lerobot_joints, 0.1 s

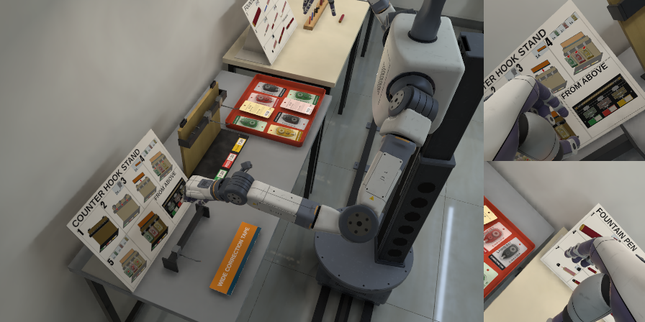R joints -17 57 62 121 75 -102 1, 348 -519 357, 0 0 -100, 100 0 0, 96, tips 15 -12 123, 21 106 124, 4 106 125, -13 107 122, -28 104 102. L joints 26 53 -23 87 61 -39 -5, 648 387 163, 32 -9 -94, -91 24 -34, 17, tips 15 -25 124, 15 -70 125, 6 -44 74, -10 -40 66, -22 -39 60. Torso joints 737. Base. Camera 343 1162 1182, 14 -68 -72, -98 -19 0
{"right_j1.pos": -16.6, "right_j2.pos": 57.3, "right_j3.pos": 61.7, "right_j4.pos": 120.5, "right_j5.pos": 75.4, "right_j6.pos": -102.2, "right_j7.pos": 1.1, "right_grip.pos": 100, "right_thumb_x.pos": 14.9, "right_thumb_y.pos": -12.0, "right_thumb_z.pos": 123.1, "right_index_x.pos": 21.1, "right_index_y.pos": 105.6, "right_index_z.pos": 124.2, "right_middle_x.pos": 3.9, "right_middle_y.pos": 106.3, "right_middle_z.pos": 125.3, "right_ring_x.pos": -12.6, "right_ring_y.pos": 106.7, "right_ring_z.pos": 121.6, "right_little_x.pos": -28.2, "right_little_y.pos": 104.4, "right_little_z.pos": 102.2, "left_j1.pos": 25.5, "left_j2.pos": 52.9, "left_j3.pos": -23.2, "left_j4.pos": 87.4, "left_j5.pos": 61.1, "left_j6.pos": -38.6, "left_j7.pos": -5.2, "left_grip.pos": 18, "left_thumb_x.pos": 14.7, "left_thumb_y.pos": -24.8, "left_thumb_z.pos": 124.0, "left_index_x.pos": 15.1, "left_index_y.pos": -69.7, "left_index_z.pos": 125.3, "left_middle_x.pos": 6.1, "left_middle_y.pos": -43.5, "left_middle_z.pos": 74.2, "left_ring_x.pos": -9.7, "left_ring_y.pos": -40.1, "left_ring_z.pos": 66.1, "left_little_x.pos": -21.7, "left_little_y.pos": -39.1, "left_little_z.pos": 59.7, "t1.pos": 737.1, "forward.pos": 0.0, "left.pos": 0.0, "turn_left.pos": 0.0}

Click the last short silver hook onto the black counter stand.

{"right_j1.pos": -16.6, "right_j2.pos": 57.4, "right_j3.pos": 61.6, "right_j4.pos": 120.5, "right_j5.pos": 75.4, "right_j6.pos": -102.2, "right_j7.pos": 1.1, "right_grip.pos": 100, "right_thumb_x.pos": 14.9, "right_thumb_y.pos": -12.0, "right_thumb_z.pos": 123.1, "right_index_x.pos": 21.1, "right_index_y.pos": 105.6, "right_index_z.pos": 124.3, "right_middle_x.pos": 3.9, "right_middle_y.pos": 106.3, "right_middle_z.pos": 125.3, "right_ring_x.pos": -12.6, "right_ring_y.pos": 106.7, "right_ring_z.pos": 121.6, "right_little_x.pos": -28.2, "right_little_y.pos": 104.3, "right_little_z.pos": 102.2, "left_j1.pos": 27.2, "left_j2.pos": 52.1, "left_j3.pos": -23.2, "left_j4.pos": 73.5, "left_j5.pos": 75.8, "left_j6.pos": -33.9, "left_j7.pos": -24.2, "left_grip.pos": 18, "left_thumb_x.pos": 14.9, "left_thumb_y.pos": -25.4, "left_thumb_z.pos": 124.0, "left_index_x.pos": 14.5, "left_index_y.pos": -69.6, "left_index_z.pos": 125.2, "left_middle_x.pos": 6.1, "left_middle_y.pos": -43.7, "left_middle_z.pos": 74.5, "left_ring_x.pos": -9.7, "left_ring_y.pos": -40.1, "left_ring_z.pos": 65.9, "left_little_x.pos": -21.6, "left_little_y.pos": -39.3, "left_little_z.pos": 59.3, "t1.pos": 737.1, "forward.pos": 0.0, "left.pos": 0.0, "turn_left.pos": 0.0}
